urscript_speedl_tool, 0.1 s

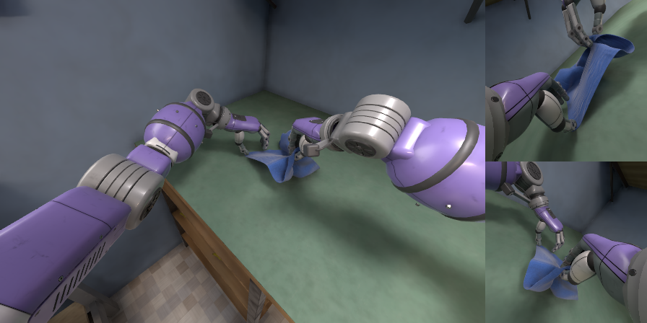R 134 312 376, -6 97 23, -23 -24 94, 1, tips 15 39 124, 20 55 125, 4 56 125, -12 50 122. L 41 386 492, 30 95 6, -93 31 -18, 44, tips 15 -17 124, 21 -76 125, 4 -76 125, -12 -77 121. Base. Head 5 42. Camera 410, 0 67 74, 100 0 0

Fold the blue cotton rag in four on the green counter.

speedl(in_tool([0.006, -0.016, -0.011, -0.17, 0.01, -0.07]), a=5) # right
rq_move(255) # right
set_thumb([0.000, 0.000, 0.000]) # right
set_index([0.000, 0.000, 0.000]) # right
set_middle([0.000, 0.000, 0.000]) # right
set_ring([0.000, 0.000, 0.000]) # right
speedl(in_tool([0.000, 0.000, 0.000, 0.00, 0.00, 0.00]), a=5) # left
rq_move(129) # left
set_thumb([0.000, 0.000, 0.000]) # left
set_index([0.000, 0.000, 0.000]) # left
set_middle([0.000, 0.000, 0.000]) # left
set_ring([0.000, 0.000, 0.000]) # left
set_base([0.000, 0.000, 0.00])
set_head([0.00, 0.00])
